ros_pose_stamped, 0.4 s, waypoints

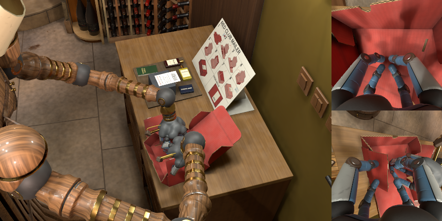R 618 -68 923, 0 41 -91, 72 63 29, 70, tips 0 -45 179, 45 0 179, 0 45 179, -48 0 179. L 646 18 828, 3 -38 -92, -69 66 -29, 22, tips 0 21 179, 21 0 178, 0 -20 179, -21 0 179. Base. Camera 224 -901 2329, 24 59 -77, 93 -38 0
right_pose: {position: {x: 0.6184, y: -0.0684, z: 0.9226}, orientation: {x: -0.380, y: -0.901, z: -0.194, w: 0.079}}
right_gripper: {position: 0.0696}
right_thumb: {thumb_x: 0.0000, thumb_y: -0.0446, thumb_z: 0.1789}
right_index: {index_x: 0.0446, index_y: 0.0000, index_z: 0.1789}
right_middle: {middle_x: 0.0000, middle_y: 0.0446, middle_z: 0.1787}
right_ring: {ring_x: -0.0477, ring_y: -0.0004, ring_z: 0.1795}
left_pose: {position: {x: 0.6455, y: 0.0181, z: 0.8277}, orientation: {x: 0.369, y: -0.908, z: 0.186, w: 0.061}}
left_gripper: {position: 0.0220}
left_thumb: {thumb_x: 0.0000, thumb_y: 0.0211, thumb_z: 0.1790}
left_index: {index_x: 0.0206, index_y: 0.0002, index_z: 0.1784}
left_middle: {middle_x: 0.0002, middle_y: -0.0205, middle_z: 0.1787}
left_ring: {ring_x: -0.0210, ring_y: 0.0002, ring_z: 0.1791}
base: {forward: 0.0000, left: 0.0000, turn_left: 0.000}

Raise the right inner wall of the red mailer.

right_pose: {position: {x: 0.6186, y: -0.0926, z: 0.9247}, orientation: {x: -0.378, y: -0.901, z: -0.198, w: 0.081}}
right_gripper: {position: 0.0699}
right_thumb: {thumb_x: 0.0000, thumb_y: -0.0446, thumb_z: 0.1792}
right_index: {index_x: 0.0450, index_y: 0.0000, index_z: 0.1790}
right_middle: {middle_x: 0.0000, middle_y: 0.0450, middle_z: 0.1795}
right_ring: {ring_x: -0.0427, ring_y: 0.0014, ring_z: 0.1784}
left_pose: {position: {x: 0.6441, y: 0.0161, z: 0.8156}, orientation: {x: 0.367, y: -0.908, z: 0.193, w: 0.061}}
left_gripper: {position: 0.0296}
left_thumb: {thumb_x: 0.0000, thumb_y: 0.0295, thumb_z: 0.1826}
left_index: {index_x: 0.0212, index_y: 0.0001, index_z: 0.1782}
left_middle: {middle_x: 0.0001, middle_y: -0.0209, middle_z: 0.1788}
base: {forward: -0.0001, left: 0.0000, turn_left: 0.000}
